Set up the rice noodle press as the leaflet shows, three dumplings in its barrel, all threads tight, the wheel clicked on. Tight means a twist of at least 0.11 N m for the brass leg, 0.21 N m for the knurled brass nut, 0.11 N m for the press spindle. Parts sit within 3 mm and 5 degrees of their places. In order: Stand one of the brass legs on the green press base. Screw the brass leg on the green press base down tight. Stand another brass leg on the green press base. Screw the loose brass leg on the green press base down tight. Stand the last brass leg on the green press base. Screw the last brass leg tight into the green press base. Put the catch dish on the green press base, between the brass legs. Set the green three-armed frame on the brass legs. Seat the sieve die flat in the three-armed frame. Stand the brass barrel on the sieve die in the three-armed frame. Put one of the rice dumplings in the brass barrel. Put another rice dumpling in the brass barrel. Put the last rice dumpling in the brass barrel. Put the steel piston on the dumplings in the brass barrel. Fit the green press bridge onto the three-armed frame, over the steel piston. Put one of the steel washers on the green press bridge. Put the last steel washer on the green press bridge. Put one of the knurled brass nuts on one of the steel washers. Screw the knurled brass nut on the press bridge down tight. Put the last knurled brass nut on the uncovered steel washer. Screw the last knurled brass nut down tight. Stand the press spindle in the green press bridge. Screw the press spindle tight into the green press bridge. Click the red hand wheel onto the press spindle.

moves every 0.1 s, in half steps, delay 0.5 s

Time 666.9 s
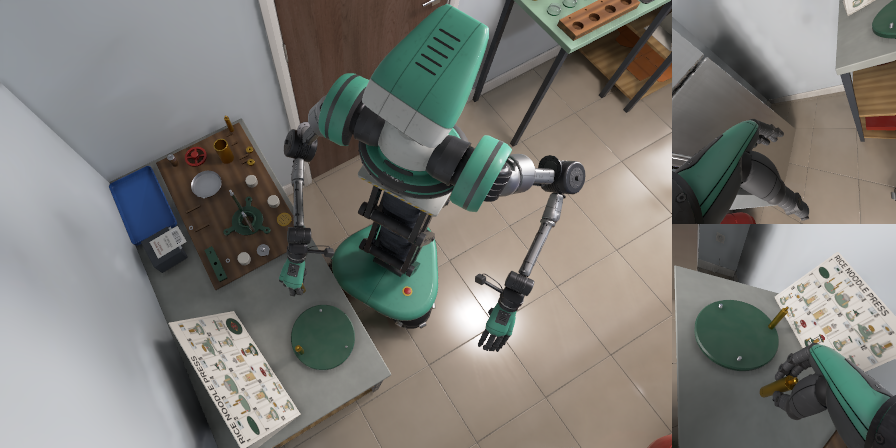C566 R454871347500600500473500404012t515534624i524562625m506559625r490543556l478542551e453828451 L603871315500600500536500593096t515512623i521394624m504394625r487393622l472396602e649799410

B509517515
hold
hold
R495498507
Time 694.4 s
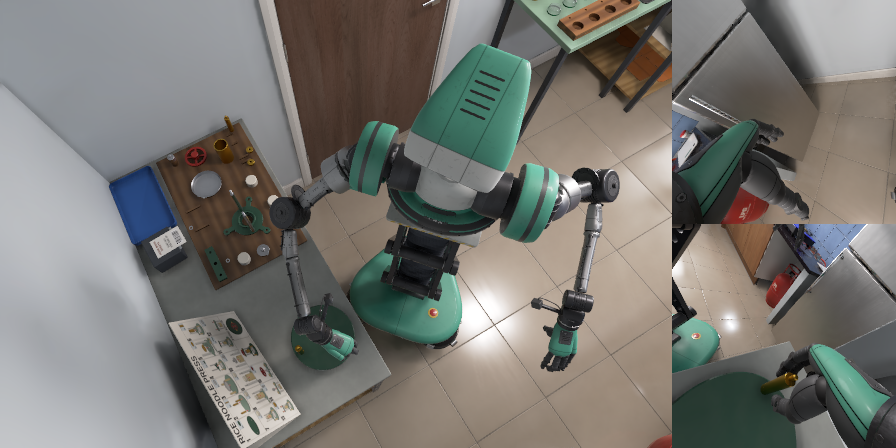C566 R485880309499600500598501479025t515528624i524568626m506567626r490541565l478540558e450807387 L638871303500600500519500598096t515512623i521394624m504394625r487393622l472396602e666799405

Rt500509501i500494500
R500498500500500500500t500504500i500494499
R498500499500510500500i500497499m500498499
R498500499500542500500t501503498i499496498m500496498r500500499l500500499
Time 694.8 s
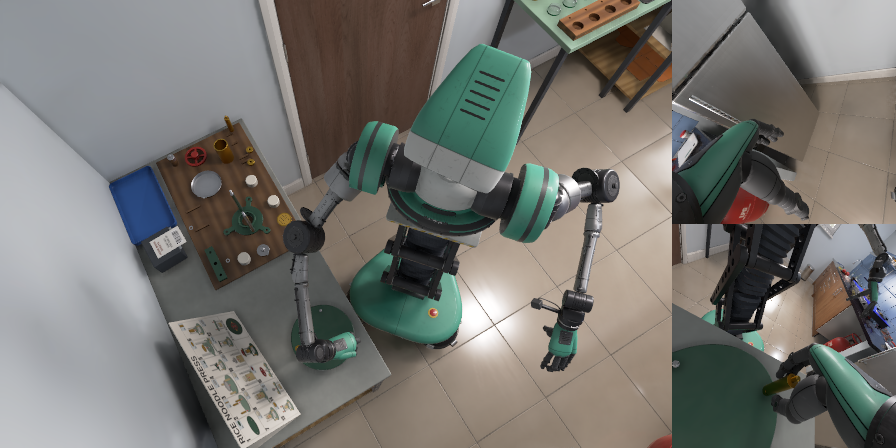C566 R485880309500600500583500556024t515528624i524565626m506567626r490540566l479539560e463803367 L638871303500600500519500598096t515512623i521394624m504394625r487393622l472396602e666799405

R501500498500580500500t501508497i499495498m500494498r500500497l500500497
R499500497498602499500t501511497i499493498m500493498l501500497e436512582
R499500497496608498500t501511497r500500497
R497500497496608498500i498492498m499493498r500500497l501501497
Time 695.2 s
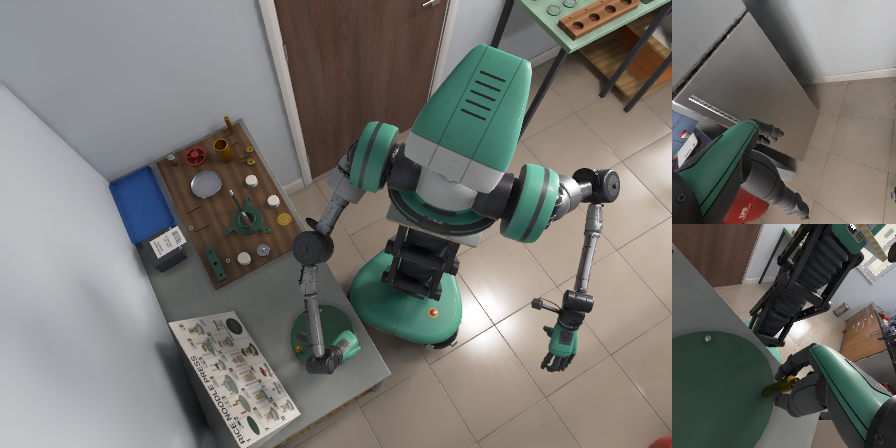C566 R485880309500600500571500570015t515534625i524561626m506567626r490540566l479539560e464802365 L638871303500600500519500598096t515512623i521394624m504394625r487393622l472396602e666799405

R498500495496608498500
R496500494496602500500i497491497m499492497r500500497
R494500493497594501500r500501497l500500498
R494500493497588501500t499510496l500500498
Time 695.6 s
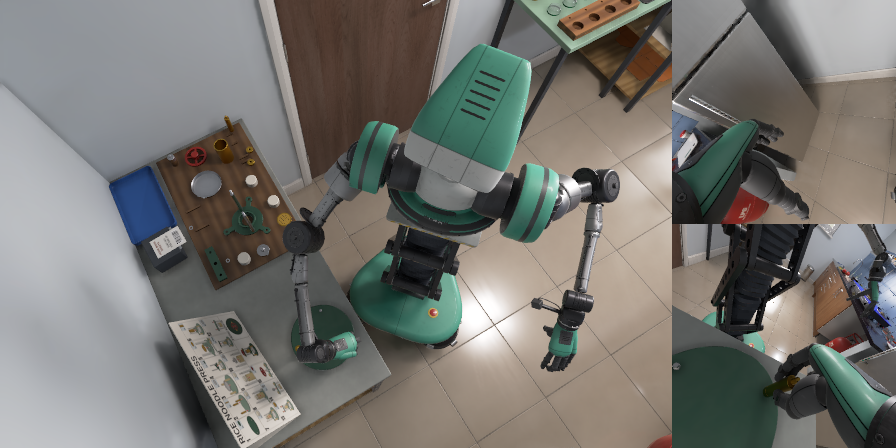C566 R485880309499600501598501518012t516537623i525560625m507566625r490540563l479539557e452805381 L638871303500600500519500598096t515512623i521394624m504394625r487393622l472396602e666799405

R494500493496582500500
R494500493496576500500t498511496i498492497m501495498r500501498l500501498
R494500493497578501500
R495500496499584502500
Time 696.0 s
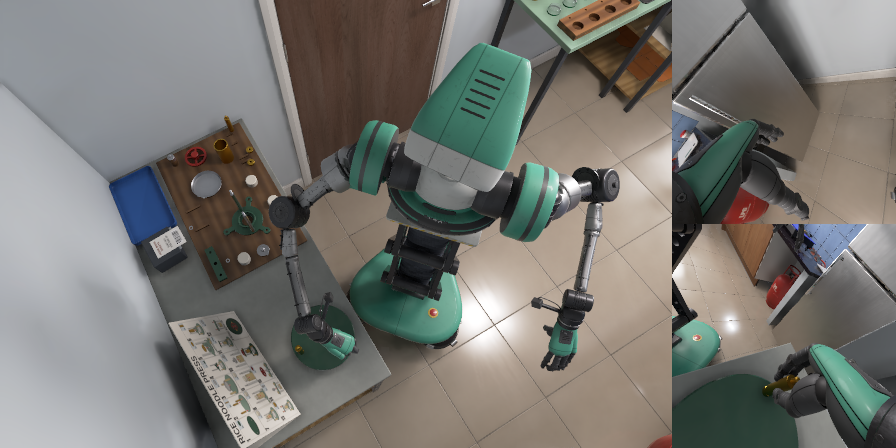C566 R486880310499600501583501445011t517537624i525560626m506564625r490540560l479540554e444805398 L639871303500600500519500598096t515512623i521394624m504394625r487393622l472396602e666799405

R495500496499590502500t498512496i498493498m500496499r499501499l500501499
R493502495498598504500
R493502495498606504500
R493502495498608504500
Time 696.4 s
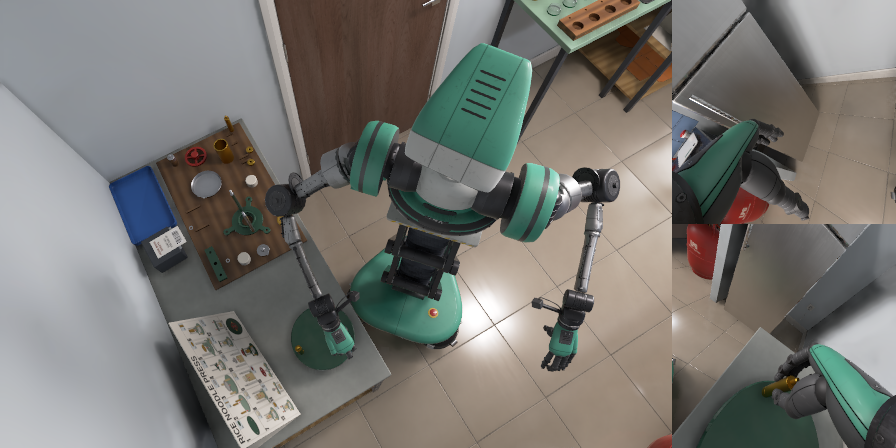C566 R486880309500600501537501407011t517535624i524560625m506563625r490541557l479541552e444807406 L639871303500600500519500598096t515512623i521394624m504394625r487393622l472396602e666799405

R493502497500608504500
R492502499500608504500e590544444
R492502499500608504500e590530435
R493500501500608504500e592518430
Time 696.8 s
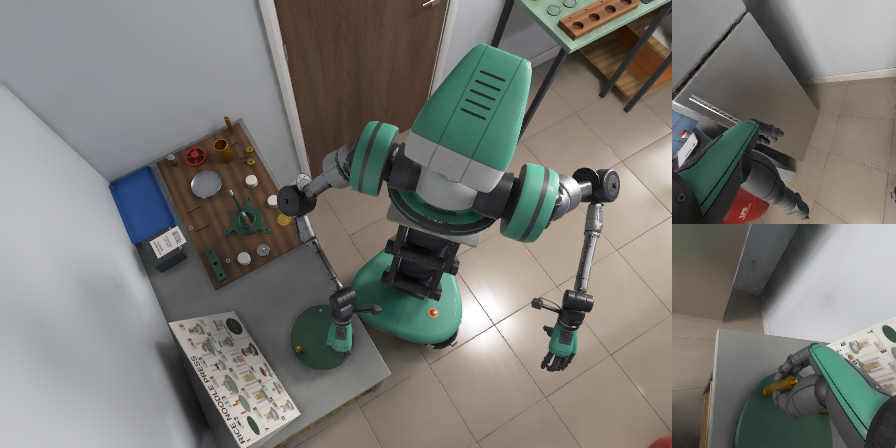C566 R486880309501600501468501405011t516535624i524559625m506563625r490542556l478542551e456820407 L639871303500600500519500598096t515512623i521394624m504394625r487393622l472396602e666799405

R494500504501594503500
R496500505503554503500
R496500505503518503500
hold
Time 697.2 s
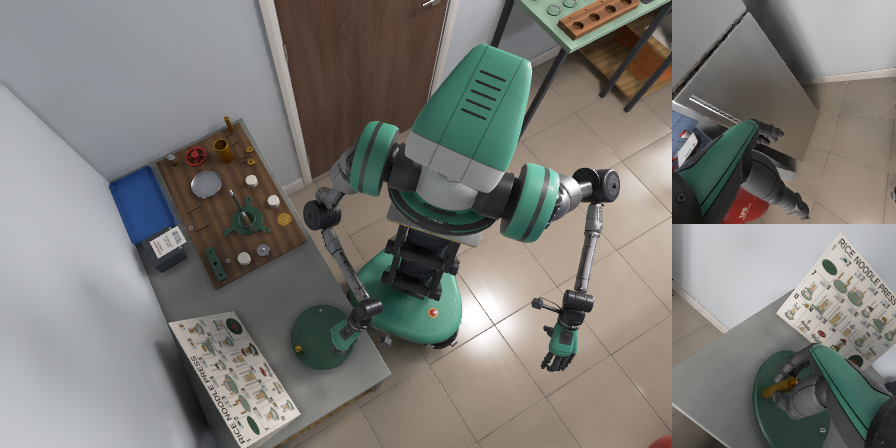C566 R486880308501600499410501457011t515534624i524558625m506563625r490542556l478542551e475830397 L639871303500600500519500598096t515512623i521394624m504394625r487393622l472396602e666799405

hold
R496500505502498501500t500509498i499497499m500498499r500501500
R496502505502490501500t500502500i500499500m500499500r500501500
R496502505502452501500t500499500i500501500m500501500r500499500
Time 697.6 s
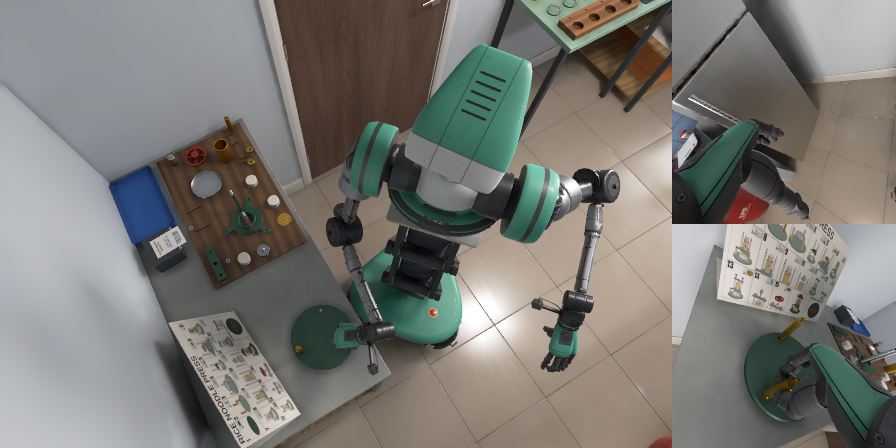C566 R485880308500600500401500510012t515534624i524558625m506563625r490542556l478542551e486831388 L639871302500600500519500598096t515512623i521394624m504394625r487393622l472396602e666799405

R496502505503414499500t500499500i500502500m500502500r500499500
R498502506503396499500t499499499i500503500m500503500e407482568
R498502506501392498500t499499499i500503500m500503500
R498502504501390498500t499499499i500503500
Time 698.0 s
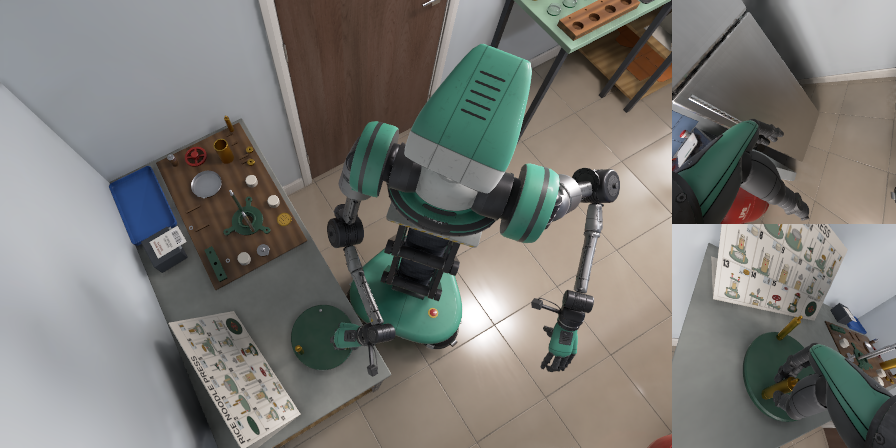C566 R485880308500600500400500509012t515534624i524558625m506563625r490542556l478542551e486831389 L639871302500600500519500598096t515512623i521394624m504394625r487393622l472396602e666798405

R499500502501390498500m500500499e407444546
R499498502501390498500m500499500
R499498502502392496500
R497498501502402496500i500503500r500500503l500499503
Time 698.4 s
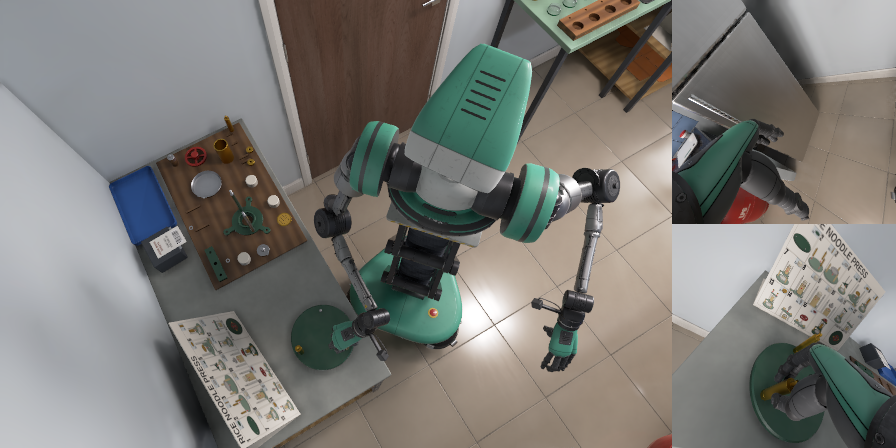C566 R485880308499600500414500449019t515529624i524560625m506565625r490542556l478542551e468828401 L638871303500600500520500598096t515512623i521394624m504394625r487393622l472396602e666798405

R496498500499410497500e448432480
R496498498499416497500r500500503
R494498498499422497500t500499500m500501500r500500502l501498502
R494498498501424498500r500500502l501498503
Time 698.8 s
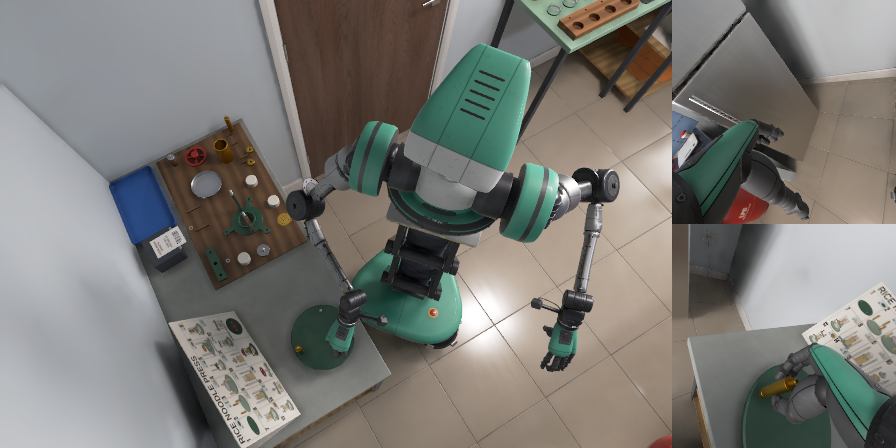C566 R485880309499600501478501402021t515529624i524563625m506566625r490542556l478542551e451815408 L638871303500600500520500598096t515512623i521394624m504394625r487393622l472396602e666799405

R496498498500420500500
R498500499501414498500t500499501r500500502
R500500500501406498500i500499500r500500502l500500502
R503498499503398499500r500500502
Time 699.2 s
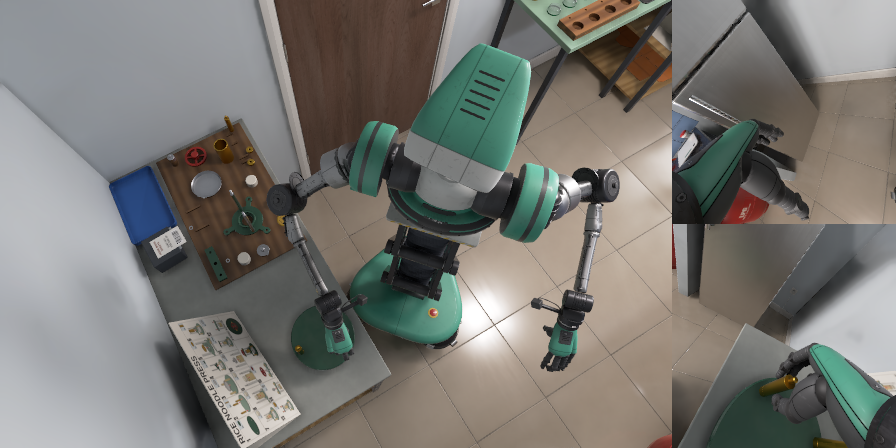C566 R485880309499600501543501410022t515529624i524565625m506566625r490542559l478541554e442803402 L638871303500600500519500598096t515512623i521394624m504394625r487393622l472396602e666799405

R503498499503394499500
R501498498503392499500i500497500r500499501
R500498500503392499500r500499501
R500498500502392501500e566480408
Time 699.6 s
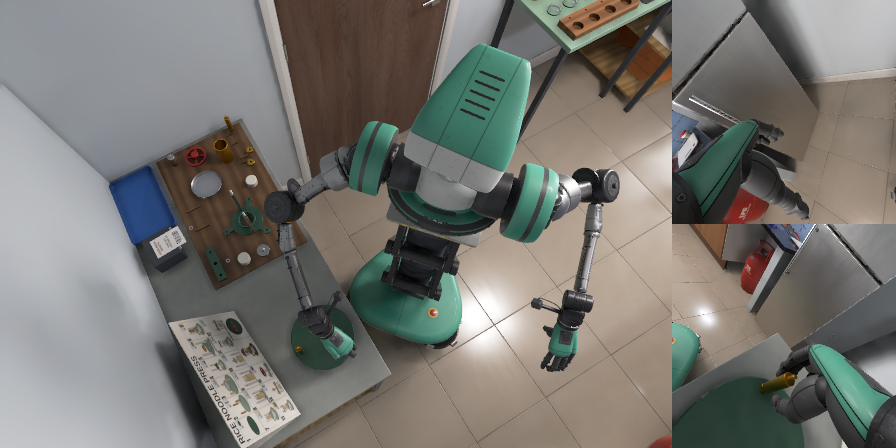C566 R485880309499600500588501452025t514527624i524568626m506566625r490541562l479539556e445804392 L638871303500600500519500598096t515512623i521394624m504394625r487393622l472396602e666799405

R500498500502410501500t501505500r500500502l501500502
R500496500501452503500t501506500r500500502
R500498500501488503500t500506500
R497500501502504501500t500505500i500501500
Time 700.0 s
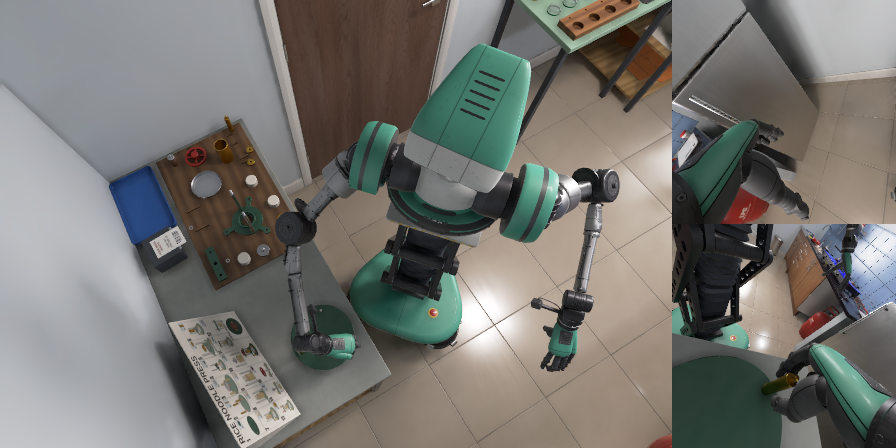C566 R485880309500600500596500529025t514527625i524567626m506567625r490541564l478539558e457804373 L638871303500600500519500598096t515512623i521394624m504394625r487393622l472396602e666799405

R497500501500524500500t500503499i499497500m500498500
R500500500499562502500t501507498i499494499m500496499r500500498l500501498
R500502500500594500500t501511496i499492498m500493498r500500497l501500497
R498500499498606499500t501512496i499493498e435510588
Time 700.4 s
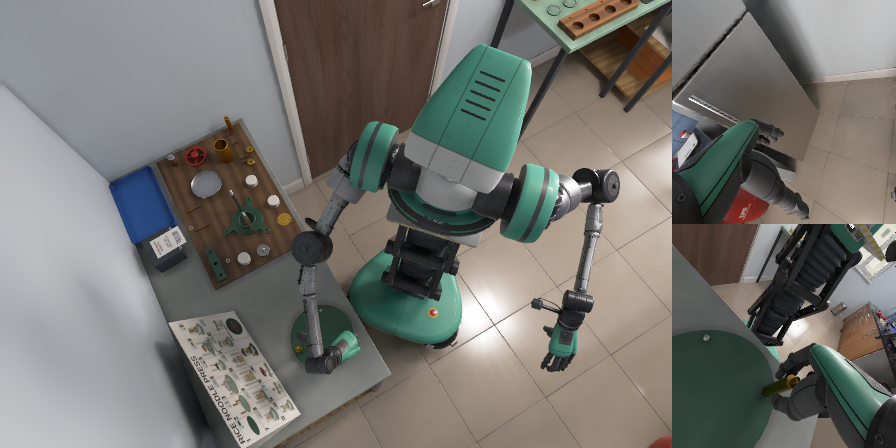C566 R485880309500600500569500572019t515532625i524565626m506567625r490541566l479539559e464801364 L639871302500600500519500598096t515512623i521394624m504394625r487393622l472396602e666799405

R498500499496608498500i499493498r500500497l501500497
R497500497496608498500m499494498r500500497
R497498497498604499500l500500498
R496498494497598501500t500510497r500500497l500500498e463484569
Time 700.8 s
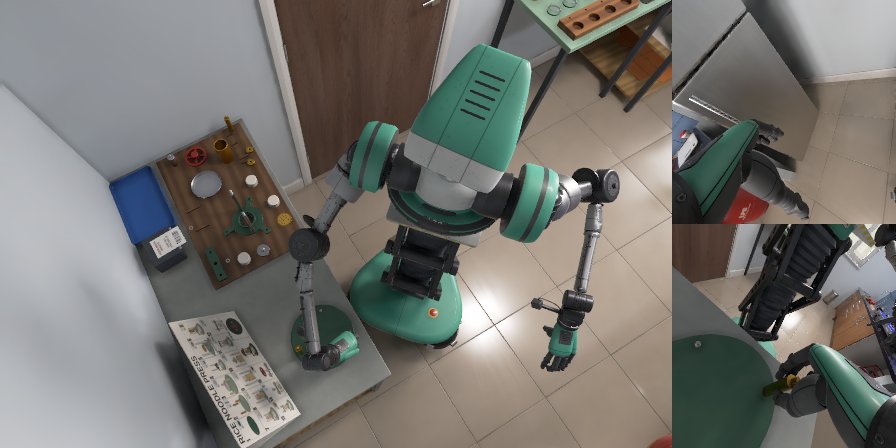C566 R485880309499600501588501547014t515536624i524563626m506566625r490541565l479539559e457804373 L638871303500600500519500598096t515512623i521394624m504394625r487393622l472396602e666799405

R496500494496592500500
R498498495496582500500t499510496r500501497l500501498e485496546
R498498495497576501500
R498500495497574501500
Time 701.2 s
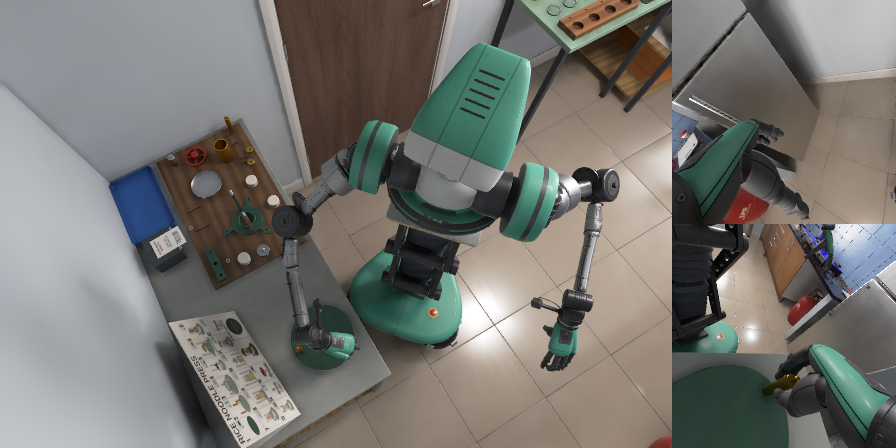C566 R485880309500600501595501469012t516537624i525563626m506565625r490540561l479539555e446804392 L638871303500600500519500598096t515512623i521394624m504394625r487393622l472396602e666798405

R498500495497578501500m501497499r500501498l500501499
R498500495497584501500
R498500495498594504500
R496500494498602504500t500512496r499501499l500501499
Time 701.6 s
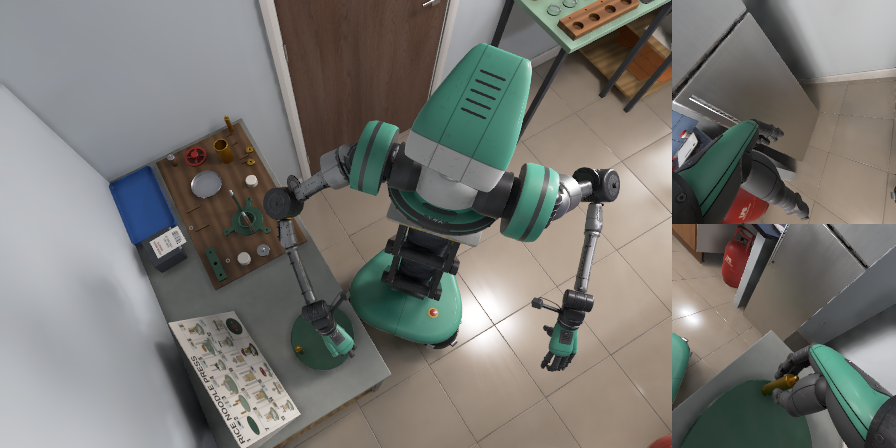C566 R486880310500600502556502417012t516536624i525563626m505564625r490541558l479540553e442803402 L639871303500600500519500598096t515512623i521394624m504394625r487393622l472396602e666798405

R496500494498606504500
R496500494498608504500e580562464
R495500496500608504500
R495500496500608504500
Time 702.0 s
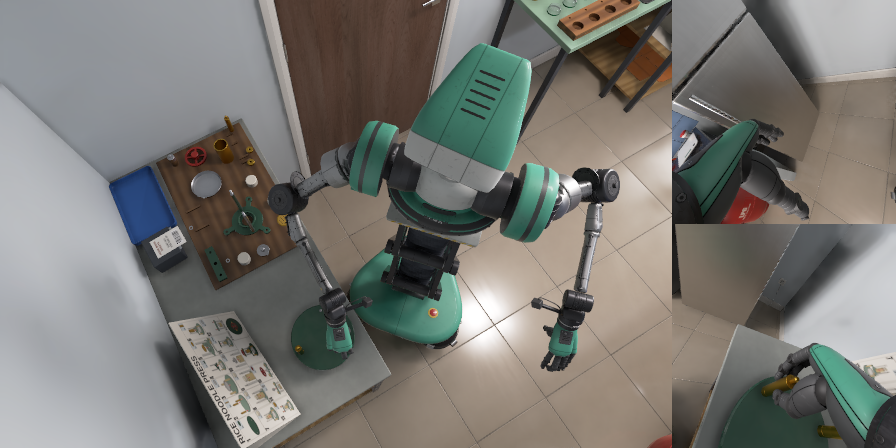C566 R486880309501600501498501400012t516535624i525562625m506563625r490542557l478541552e449813407 L639871303500600500519500598096t515512623i521394624m504394625r487393622l472396602e666799405

R494500498500608504500e591530432
R494498498500608504500
R494498500501580503500t503513496i499496498m500499499
R496498500503536503500
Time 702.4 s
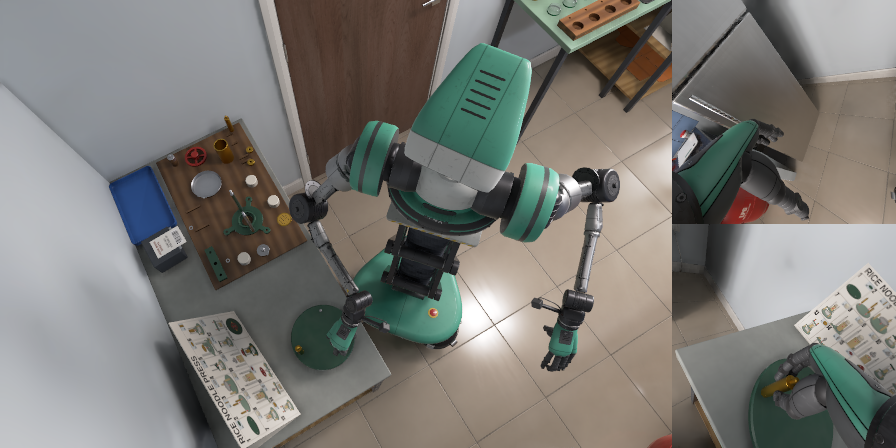C566 R486880309501600500428501431013t514534624i524561625m506563625r490543556l478542551e465826401 L639871303500600500519500598096t515512623i521394624m504394625r487393622l472396602e666799405

hold
Rt505514496
hold
Rt502507498i499498500m500499500
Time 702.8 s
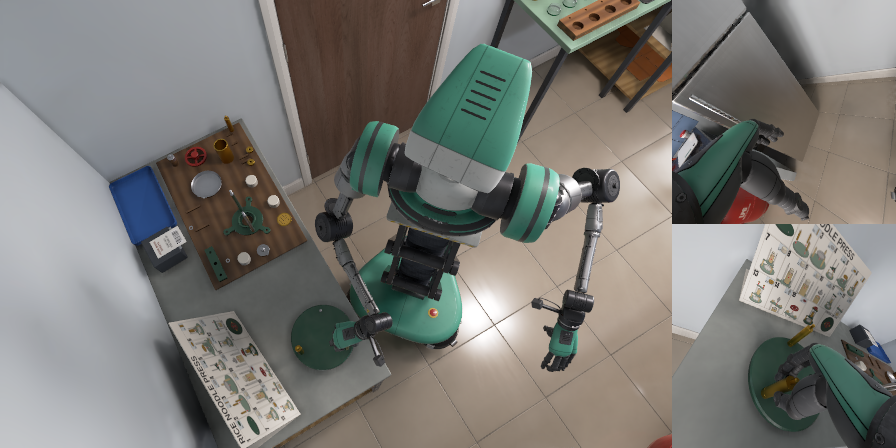C566 R486880308501600499400501502013t513534624i524560625m506563625r490543556l478542551e483831389 L639871303500600500519500598096t515512623i521394624m504394625r487393622l472396602e666799405

R494500500500498500500t499500500i500499500m500501500
R494500500500470500500t499499500i500501500
R495500502502426501500t499499500i500502500m500502500
R497500503502400501500t500499499i500503500m500503500e414482562
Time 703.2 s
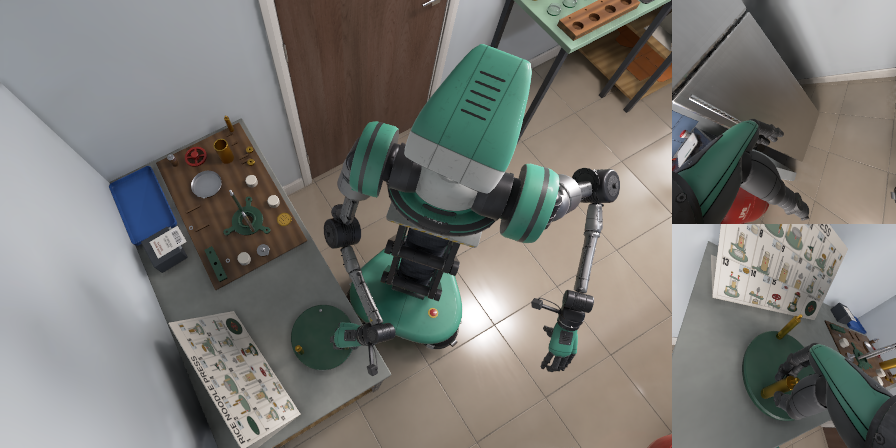C566 R486880309500600500401500510013t514534624i524561625m507563624r490543556l478542551e484831387 L639871303500600500519500598096t515512623i521394624m504394625r487393622l472396602e666799405

R498502504503392499500m500502500
R498502504501390498500m500499500
R499500502501390498500e409448551
R499498502501392498500t499502500
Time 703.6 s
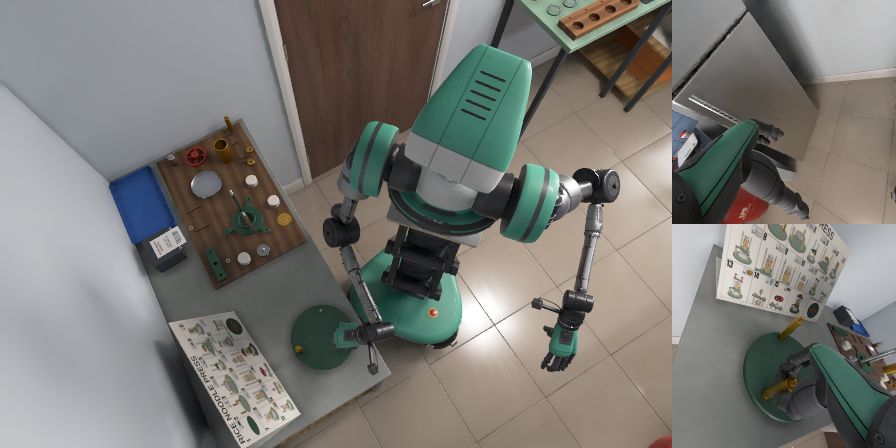C566 R485880308500600500400500494017t513531625i524561625m507564624r490543556l478542551e478830392 L639871302500600500519500598096t515512623i521394624m504394625r487393622l472396602e666799405

R497498501501392498500
R497498501501398498500t500501500
R497498501499406497500t501498500i500501500r500499502l500499501e447432487
R496498498499412497500m500501500r500498502
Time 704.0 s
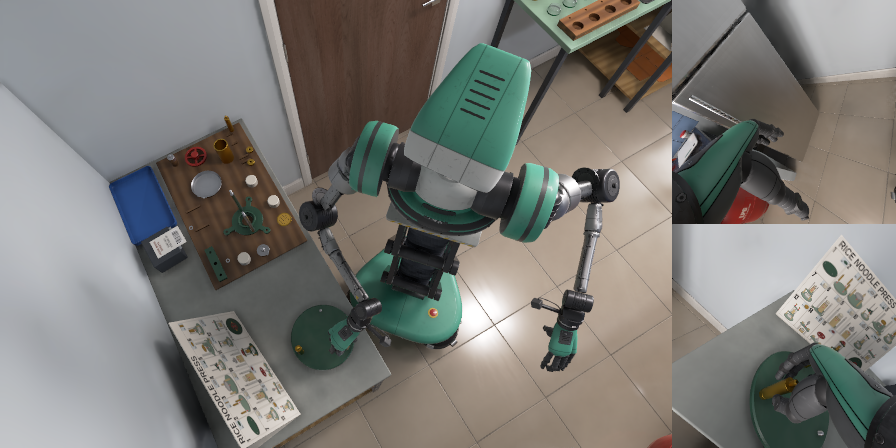C566 R485880309500600500435500424020t514529624i524564625m507565624r490543556l478542551e459822404 L638871303500600500520500598096t515512623i521394624m504394625r487393622l472396602e666799405

R493498497501420498500r500499504
R494498498501426498500l501500501
R494498498500426500500r500500502l501500501
R496500498500420500500r500500501l501500502
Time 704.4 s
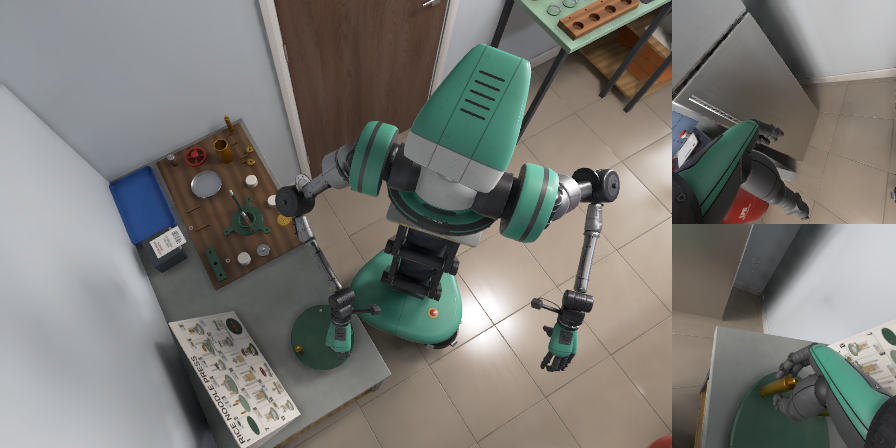C566 R485880309499600501507501400019t513531624i524564625m507564624r490543556l478542551e445808406 L638871303500600500519500598096t515512623i521394624m504394625r487393622l472396602e666799405

R500500500501414498500m500500501
R502500501503406499500
R502500501503398499500l500499501
R501498498503392499500i499496500
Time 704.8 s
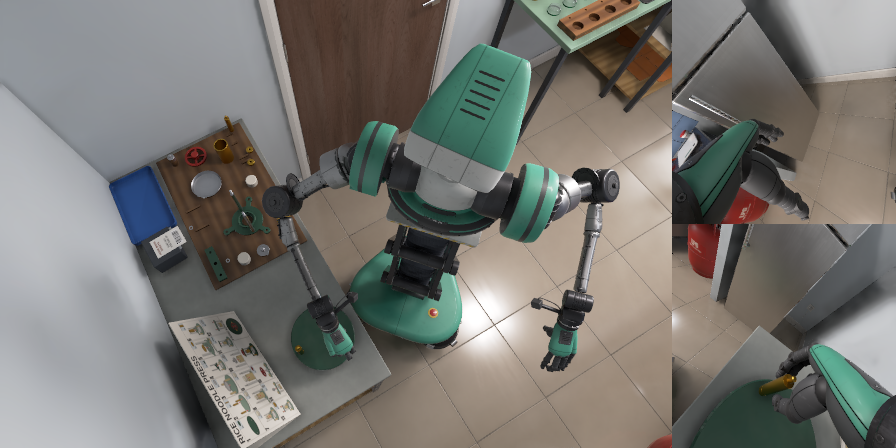C566 R485880309499600501562501421022t514528624i524566625m507565624r490541560l478541552e442801399 L638871303500600500519500598096t515512623i521394624m504394625r487393622l472396602e666799405

R501498498503390499500e560490402
R500498500502392501500m500500499
R498498499502394501500t501500501m499500500r500499505l501499505
R497498501502424501500t501504501i500499500m500499500r500499506
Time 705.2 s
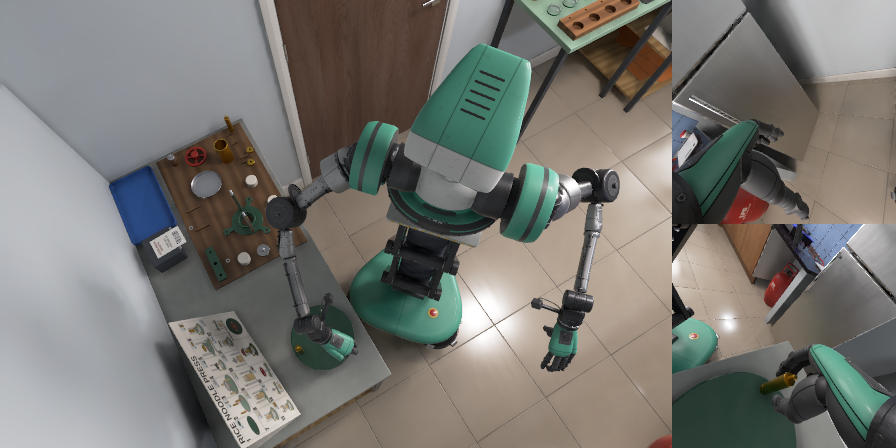C566 R485880309499600500597501477023t514528624i524567625m507565625r490541560l478541554e448803386 L638871303500600500519500598096t515512623i521394624m504394625r487393622l472396602e666799405

Rm500501500
R497498501501498503500t501506500
R498498499501508503500t501502500i500498500m500499500
R500500500499538502500t501505498i500496499m500496499r500500499l500500499
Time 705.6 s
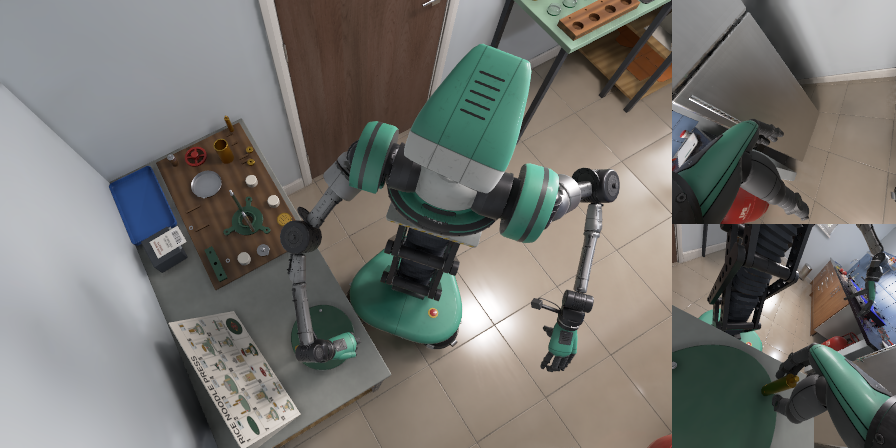C566 R485880308501600499584500554022t514528624i524565626m506566625r490541561l478540555e462801367 L638871303500600500519500598096t515512623i521394624m504394625r487393622l472396602e666799405

R500502500500578500500t501509496i499494498m500493498r500500497l501500498e447508556
R498502499498600499500t501512495i499493497m500492497l501500497
R498500499498606499500r500500497
R496498498498608499500t500509497i499493498r500500497l501500497
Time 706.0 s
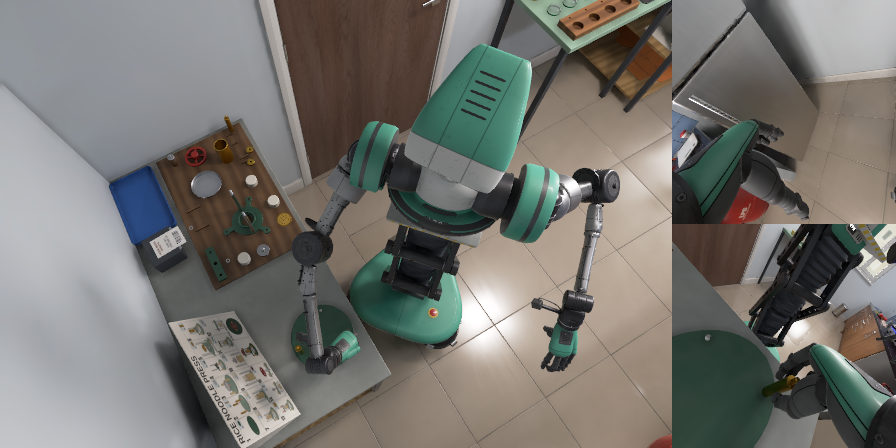C566 R485880309500600500571500571018t515533625i524565626m506567625r490540566l479539559e464801364 L638871303500600500519500598096t515512623i521394624m504394625r487393622l472396602e666799405

R497498497498608499500r500500497e448492589
R496498494496602500500r500500497l500501498
R496498494496592500500r500501497l500500498
R495498496496584500500
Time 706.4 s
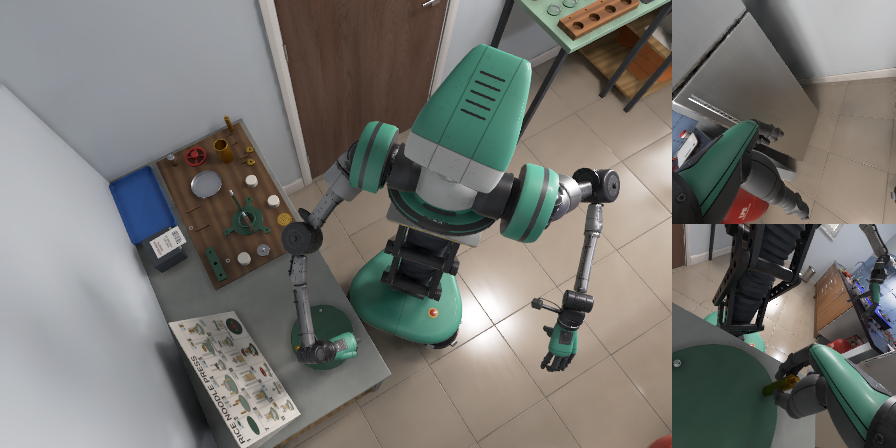C566 R485880309499600501598501521013t516537623i524563625m506565625r490540564l479539557e452803379 L638871303500600500519500598096t515512623i521394624m504394625r487393622l472396602e666799405

R495498496496576500500m500496499r500501497l500501498
R498498495498572499500e499510534
R498498495498572499500
R500500496497578501500t499510497r500501499l500501499
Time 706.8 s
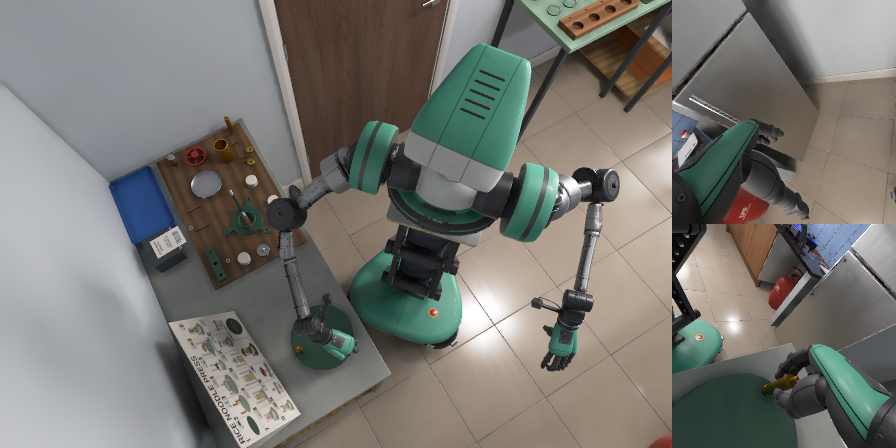C566 R485880309499600502585501447012t517536623i525563625m506564624r490540560l479539554e443801396 L639871303500600500519500598096t515512623i521394624m504394625r487393622l472396602e666799405

R500500496497586501500
R498500495499594502500
R498500495498602504500t500512496r500501499l500501499
R496500494498606504500e566564476
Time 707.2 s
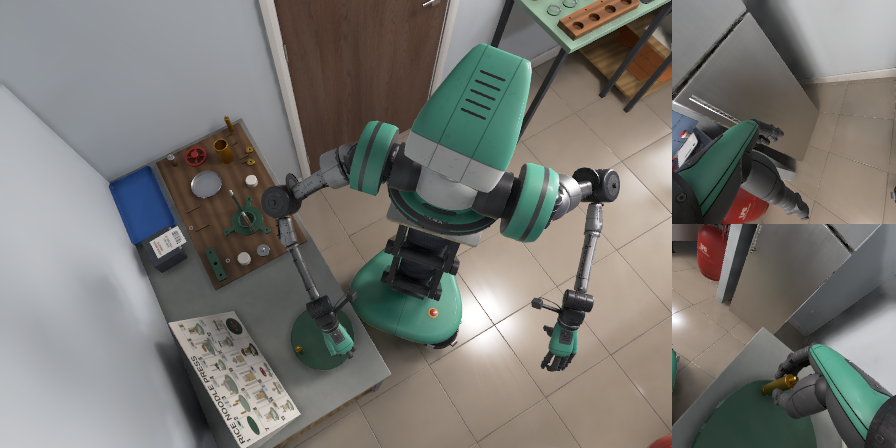C566 R486880309500600502543502410012t517536623i525562625m507563624r490541557l479540552e442803403 L639871303500600500519500598096t515512623i521394624m504394625r487393622l472396602e666798405

R495500496498608504500
R495500496500608504500
R495500496500608504500e590544440
R494500498500608504500i499496499m500498499r499501500
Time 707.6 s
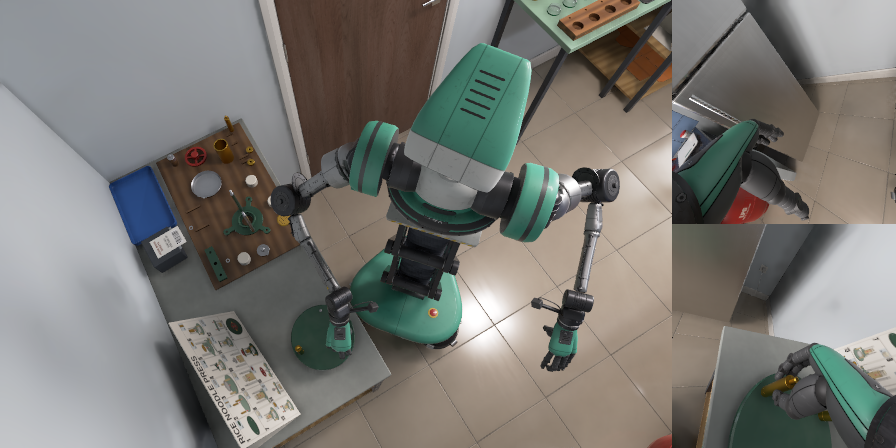C566 R486880309501600501478501403013t516535624i524561625m506563624r490542557l478541551e451815406 L639871303500600500519500598096t515512623i521394624m504394625r487393622l472396602e666799405

R494498498500608504500
R494498500500578504500
hold
R495500502501508503500
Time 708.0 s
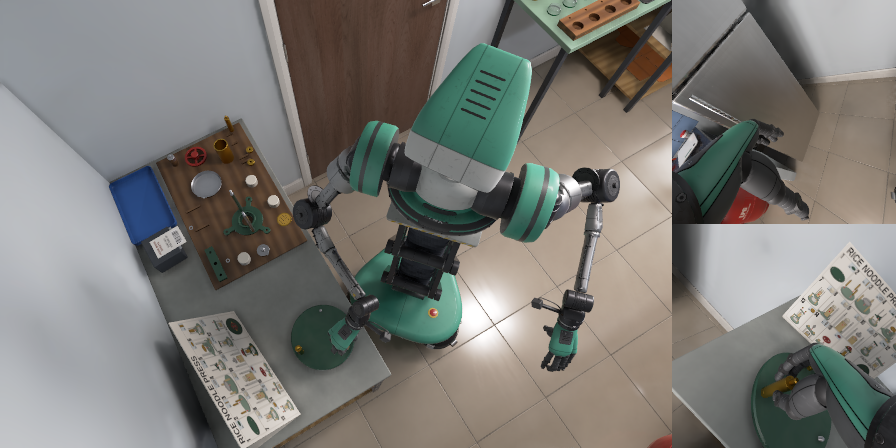C566 R486880309501600500414501448013t515534624i524561625m506562624r490542556l478542551e468827396 L639871303500600500519500598096t515512623i521394624m504394625r487393622l472396602e666799405

hold
Rt503512496i499497499
R495500502500498500500t501506499i499499500m500499500
R493498501500496500500t499500500i500501500m500501500
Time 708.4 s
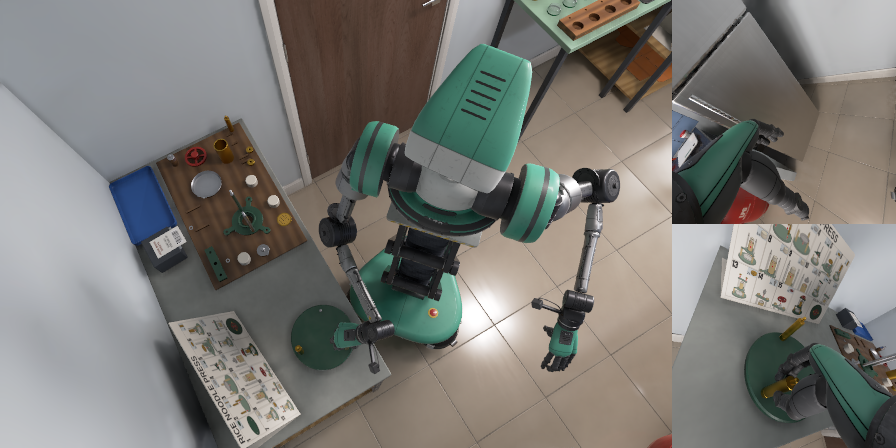C566 R486880308500600500400500509013t514534624i524560625m507563624r489543556l478542551e482830387 L639871302500600500519500598096t515512623i521394624m504394625r487393622l472396602e666799405

R493500501500466500500t500499500e466494520
R495500502502424501500t500499500i500502500m500502500
R497500503502398501500t500499499i500503500m500503500
R498502504501392498500m500502500e407468563
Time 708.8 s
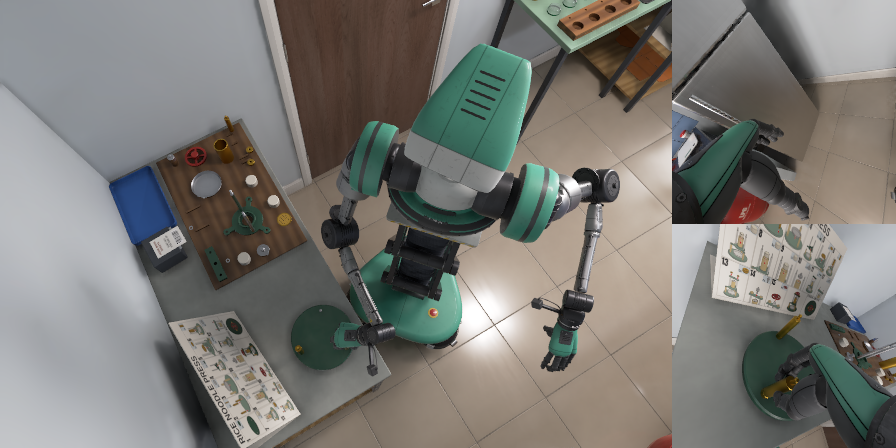C566 R486880308500600500401500510013t514534624i524561625m507563624r489543556l478542551e482830387 L639871303500600500519500598096t515512623i521394624m504394625r487393622l472396602e666799405

R498502504501392498500m500500499
R499500502501390498500t499502499m500499500
R500498500501390498500
R498496499499392497500t500501500e428430522
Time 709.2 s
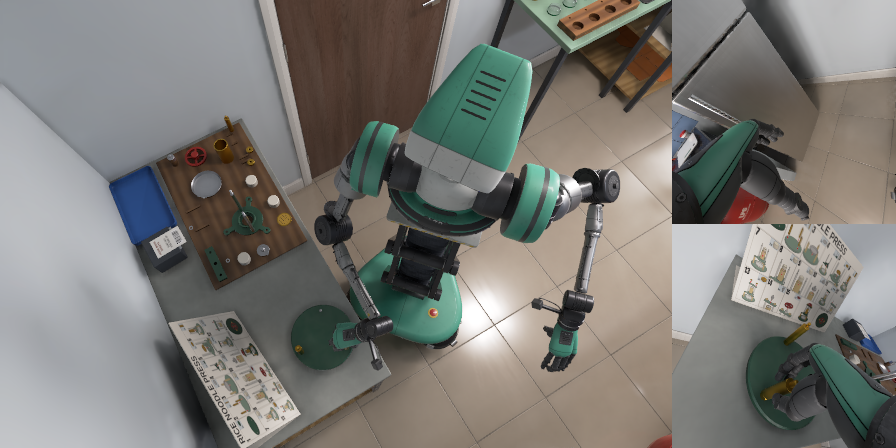C566 R485880308500600500404500473019t515530625i524562625m507564625r489543556l478542551e470827395 L639871302500600500519500598096t515512623i521394624m504394625r487393622l472396602e666798405

R497498501500398496500
R496498500500408496500
R496496498499416497500t501499500i500501500r500498502l500499502e463438474
R496496498498422499500l501498502
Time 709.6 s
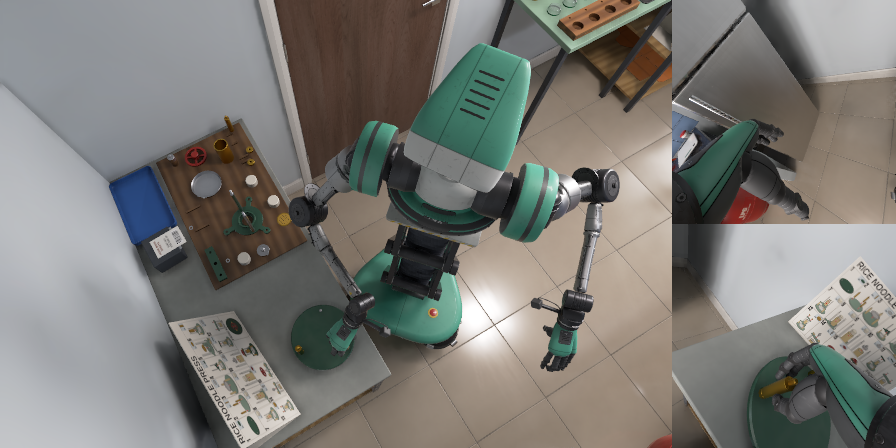C566 R485880309499600501453500412020t514530623i524564625m507565624r489543556l478542551e453817405 L638871303500600500520500598096t515512623i521394624m504394625r487393622l472396602e666798405

R494496498500428500500r500499502
R494498498501428498500r500500501l500500501
R496498498501422498500r500500501
R501500498501418498500i500498500r500500501
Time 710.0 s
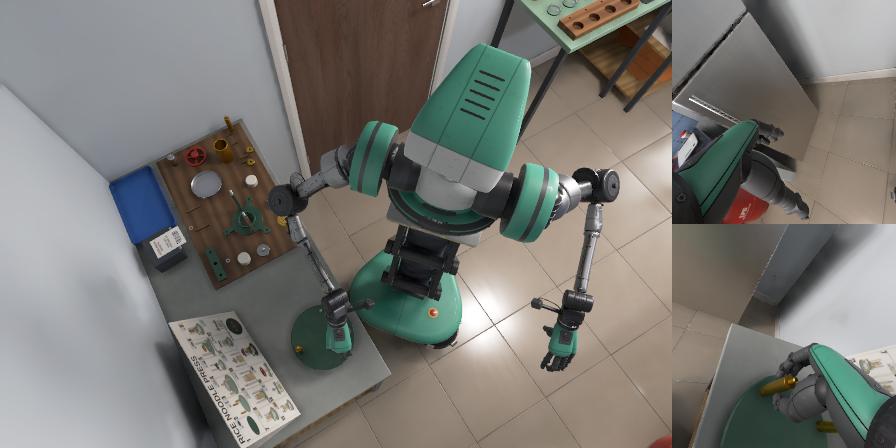C566 R485880309499600501525501403019t514530623i524564625m507565624r489543556l478542551e442803403 L638871303500600500519500598096t515512623i521394624m504394625r487393622l472396602e666798405

R503500499501410498500
R502500501503400499500i500496499
R500498500503394499500
R500498500502394501500i499496499
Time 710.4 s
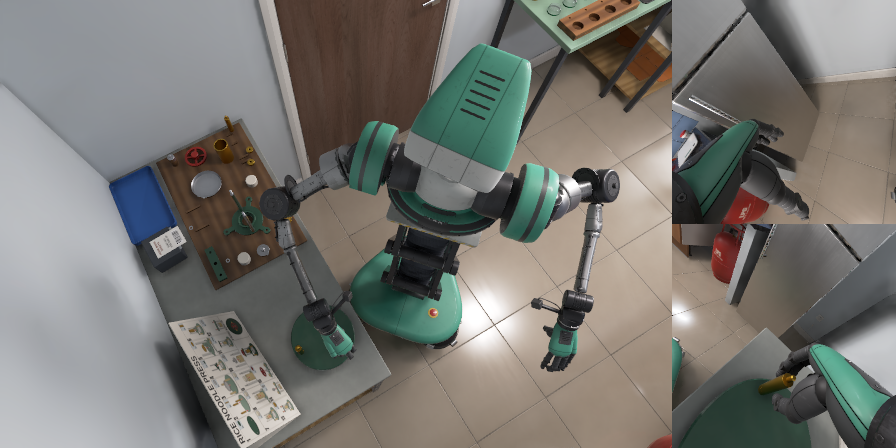C566 R485880309499600501573501431022t515529623i524567625m507565624r490542558l478540553e442799395 L638871303500600500519500598096t515512623i521394624m504394625r487393622l472396602e666798405

R500498500502392501500e565488406
R500498500501392503500t500497501i499499500m500501501r500499503l501499502
R498496499501422503500t500502501i500502501r500499507l501498507
R498498499
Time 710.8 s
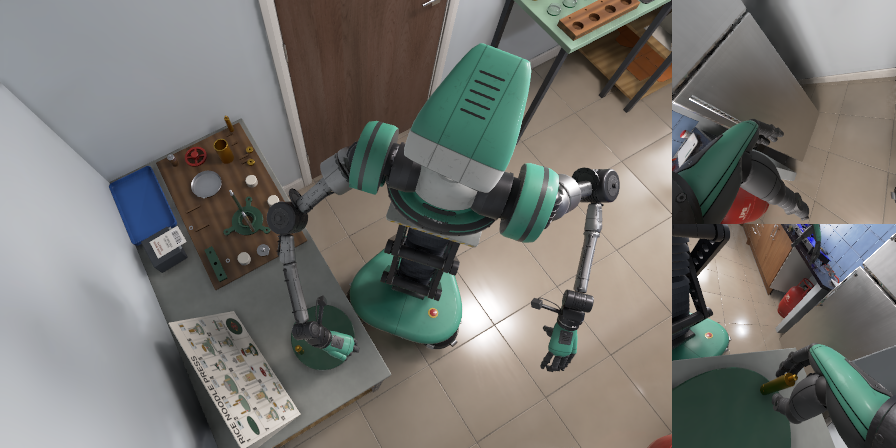C566 R485880309500600500600500495022t515529623i524567625m507565625r490542559l478541553e450802380 L638871303500600500519500598096t515512623i521394624m504394625r487393622l472396602e666798405

R497500501501496503500t501504500
R497500501501506503500t500505500i500501500
R498502499500534500500
R500502500500574500500t500504500
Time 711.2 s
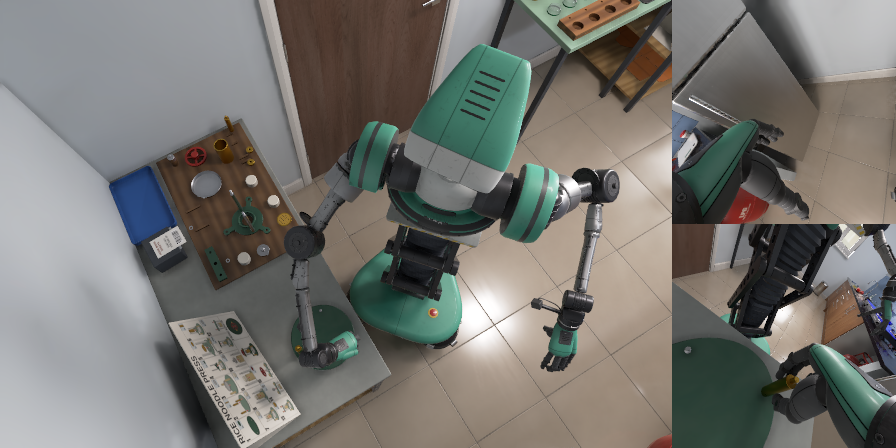C566 R485880309501600499574500567022t515528624i524565625m507566625r490541561l478540554e463800364 L638871303500600500519500598096t515512623i521394624m504394625r487393622l472396602e666799405

R497500501500600500500t500501499i500497499m500497499l501500499e434508576
R497500501498608499500t501508497i499492498m500493497r500500498l501501498
R497498501496608498500t502514494i499489497m499490496r500500497l501500497
R497498501496608498500t502517494i498488497m499490496l501500497e445492590
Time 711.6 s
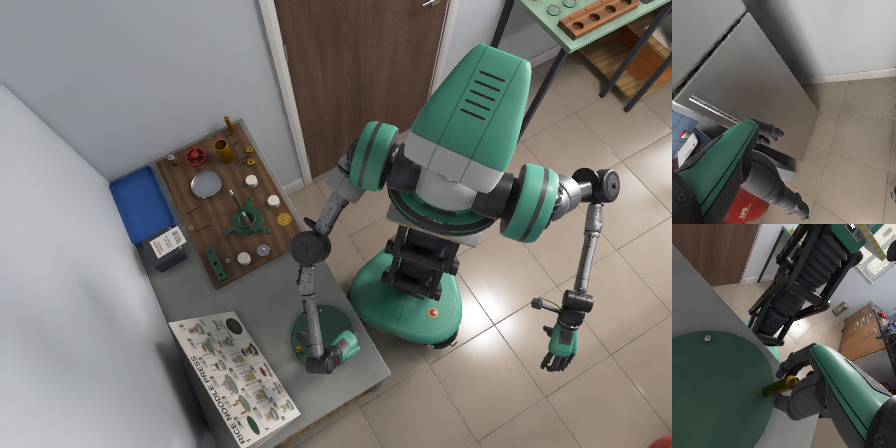C566 R485880309500600500573500568019t515533624i524567626m506567626r490541566l478539560e462800365 L638871303500600500519500598096t515512623i521394624m504394625r487393622l472396602e666799405

R496498498498602499500r500500497l501500497
R497498497498590499500r500500497
R497498497496582500500m500493498l500500498
R499498497496578500500r500500497l500500498e488502545
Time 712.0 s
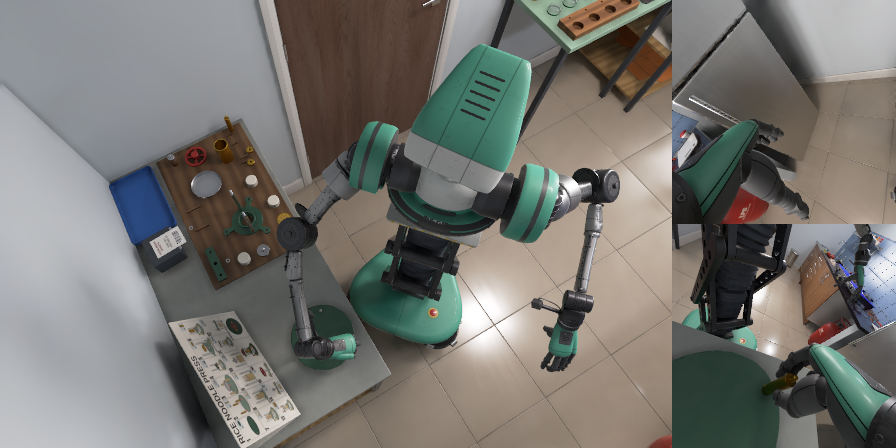C566 R485880309499600501600501503014t515537623i524565625m507565625r490541565l479539559e449802383 L638871303500600500519500598096t515512623i521394624m504394625r487393622l472396602e666799405

R502498496496574498500l500500498e501522544
R502498496498574499500
R502498496498578499500m501496499r500501497l500501498
R502500496497586501500
